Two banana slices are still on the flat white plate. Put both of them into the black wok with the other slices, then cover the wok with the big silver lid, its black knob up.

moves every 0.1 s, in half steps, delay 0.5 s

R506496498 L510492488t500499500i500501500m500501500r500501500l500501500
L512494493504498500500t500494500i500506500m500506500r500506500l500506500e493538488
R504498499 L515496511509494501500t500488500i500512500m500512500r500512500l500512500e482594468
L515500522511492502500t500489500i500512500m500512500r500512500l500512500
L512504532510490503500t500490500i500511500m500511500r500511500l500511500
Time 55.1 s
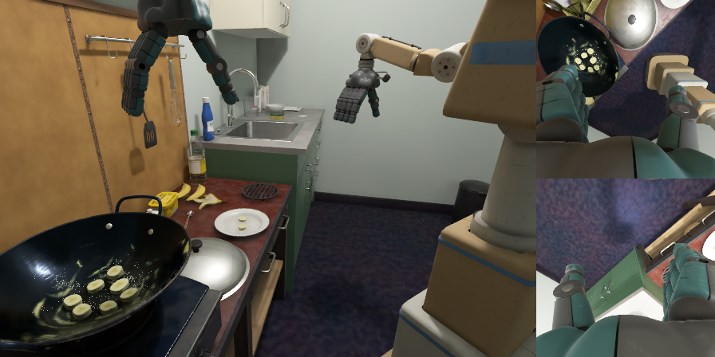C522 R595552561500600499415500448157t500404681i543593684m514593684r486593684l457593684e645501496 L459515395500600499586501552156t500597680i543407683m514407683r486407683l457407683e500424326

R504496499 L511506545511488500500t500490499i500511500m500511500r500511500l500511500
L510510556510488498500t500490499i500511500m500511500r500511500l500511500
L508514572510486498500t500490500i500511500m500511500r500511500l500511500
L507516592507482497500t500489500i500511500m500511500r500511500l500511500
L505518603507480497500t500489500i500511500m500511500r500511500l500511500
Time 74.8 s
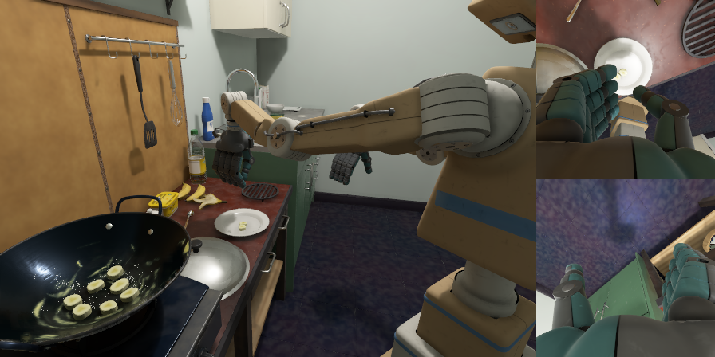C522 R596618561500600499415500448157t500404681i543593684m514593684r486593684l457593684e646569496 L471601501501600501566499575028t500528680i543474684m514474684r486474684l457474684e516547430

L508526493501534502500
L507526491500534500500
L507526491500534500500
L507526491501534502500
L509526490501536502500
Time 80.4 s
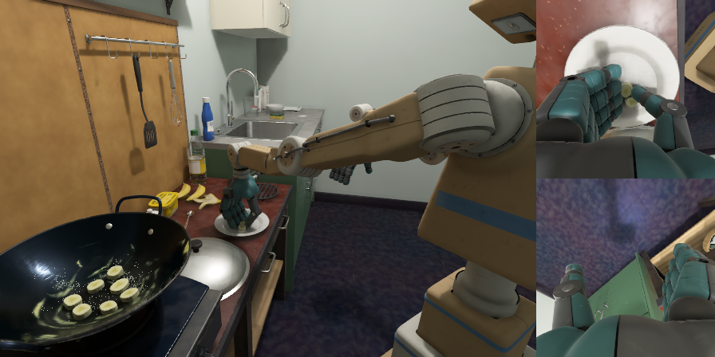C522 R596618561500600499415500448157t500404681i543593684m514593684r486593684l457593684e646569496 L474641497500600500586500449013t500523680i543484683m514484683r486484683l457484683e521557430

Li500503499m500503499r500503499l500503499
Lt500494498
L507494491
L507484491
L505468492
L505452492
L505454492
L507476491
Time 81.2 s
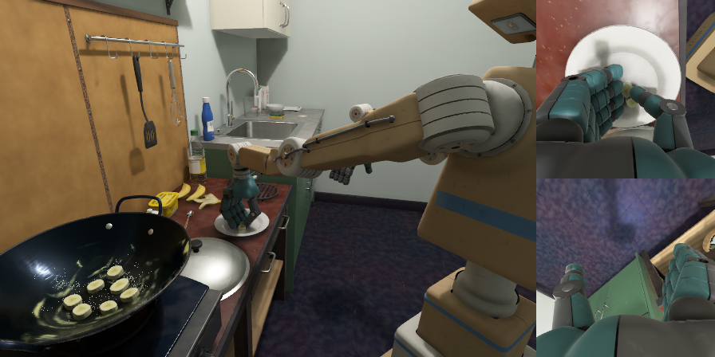C522 R596618561500600499415500448157t500404681i543593684m514593684r486593684l457593684e646569496 L474641497499600500586500449010t500521679i543485683m514485683r486485683l457485683e521557429

hold
hold
hold
L496480484502490499500
L487466471503480497500
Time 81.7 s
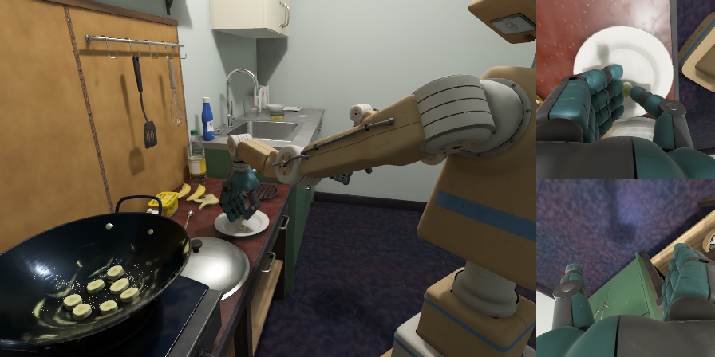C522 R596618561500600499415500448157t500404681i543593684m514593684r486593684l457593684e646569496 L474633496499600500586501449010t500521679i543485683m514485683r486485683l457485683e520561426

L478458459503474497500
L475452452503468497500
L474448448504464494500
L472446449504464494500
L472446449502464495500
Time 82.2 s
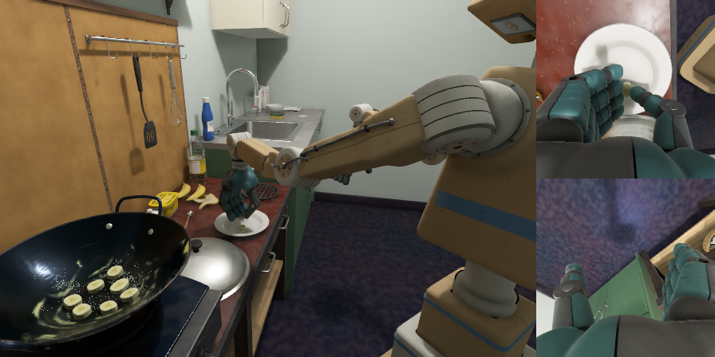C522 R596618561500600499415500448157t500404681i543593684m514593684r486593684l457593684e646569496 L472630494500600501589500455010t500521679i543485683m514485683r486485683l457485683e519563423

L474446448502464495500t500494498
L474446448505464496500
L474446448505464496500
L475446445505464496500
L475446445505464496500
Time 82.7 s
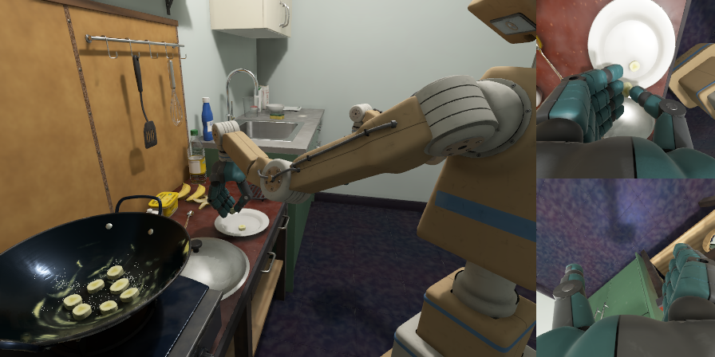C522 R596618561500600499415500448157t500404681i543593684m514593684r486593684l457593684e646569496 L465617481502600505599499487010t500521679i543486683m514486683r486485683l457486683e510566410

L476446447503466497500
L476446449503466497500
L478446446503464497500
L478444446503464497500
L478444446503466497500
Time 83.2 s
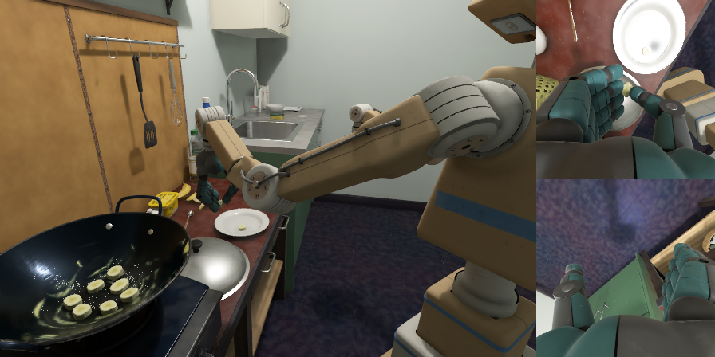C522 R595618560500600499415500448157t500404681i543593684m514593684r486593684l457593684e646569497 L457603467502599511598496521010t500521679i543486683m514486683r486485683l457486683e500564394

L480444446503466497500
L480444446503464497500
L481444445501464497500
L481444445501466497500
L481444445501466497500
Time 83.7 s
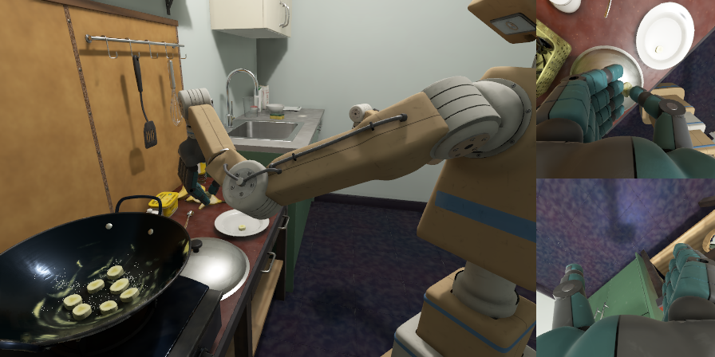C522 R595618561500600499415500448157t500404681i543593684m514593684r486593684l457593684e646569497 L450589452500599515585493553009t500521679i543486683m514486683r486486683l457486683e493557380

L481446443501464497500
L481448443499464496500
L481454443499466496500
L483460442499466496500
L483466442499466496500
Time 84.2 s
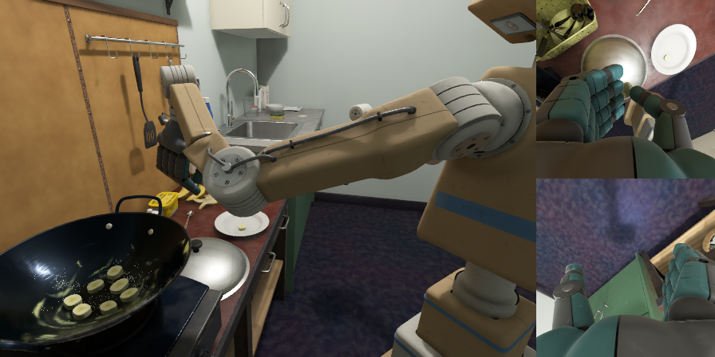C522 R596618561500600499415500448157t500404681i543593684m514593684r486593684l457593684e646569497 L443574438496599516562490578009t500521679i543486683m514486683r486486683l457486683e487545365

L482472441499464496500
L482480441497464497500
L481488439497466497500
L481496439496466495500
L481502439496464495500
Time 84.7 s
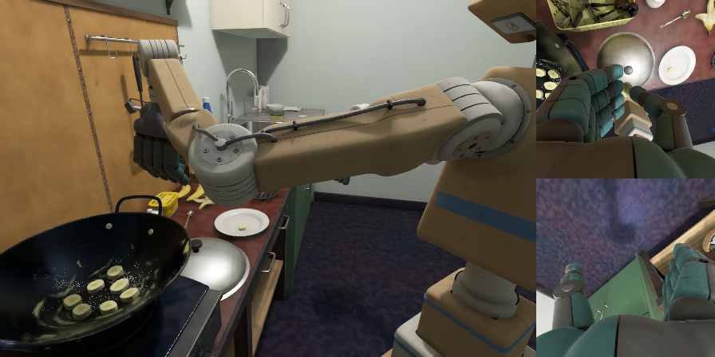C522 R596618560500600499415500448157t500404681i543593684m514593684r486593684l457593684e646569497 L437562422494599514531489594009t500521679i543486683m514486683r486486683l457486683e486534353

L482508441496464495500
L483514438496466495500
L483520438494466496500
L483526438494466496500
L486532439497466497500
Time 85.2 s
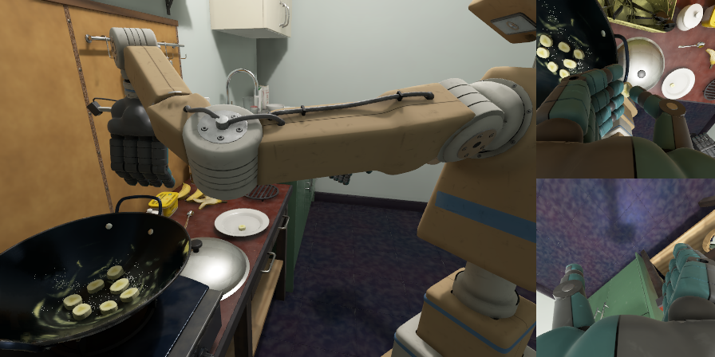C522 R596618560500600499415500448157t500404681i543593684m514593684r486593684l457593684e646569497 L431561406495599509497491600009t500520679i543486683m514486683r486486683l457486683e487526343

L486538439497464497500
L487540438497464497500
L488544440497464497500
L489548442497464499500
L490550444497466499500
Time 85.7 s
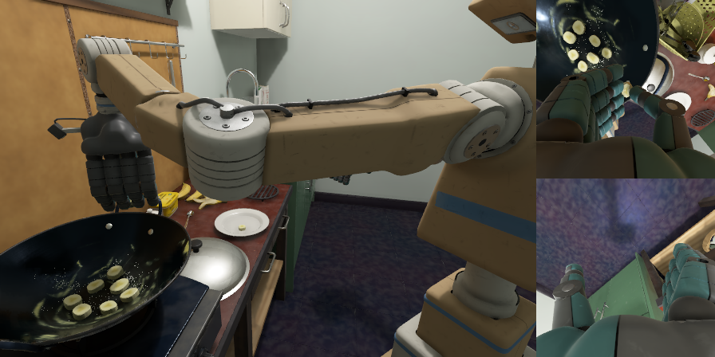C522 R595618561500600499415500448157t500404681i543593684m514593684r486593684l457593684e646569497 L425568390497600504463495593009t500520679i543486683m514486683r486486683l457486683e489523336

L492552445497466499500
L494554449498464501500
L494552455498468501500
L497546465498474501500
L499532475498480501500
